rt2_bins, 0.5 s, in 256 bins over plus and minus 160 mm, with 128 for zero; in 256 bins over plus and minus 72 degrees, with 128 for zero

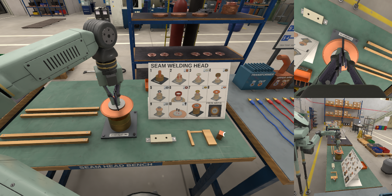R 634 102 203, 0 0 -100, -37 93 0, 5. Base. Head -4 40. Camera 241 -5 538, 76 -5 -64, -6 -100 0

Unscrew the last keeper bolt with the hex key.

0 148 111 128 128 128 213 255 128 128 128 128 128
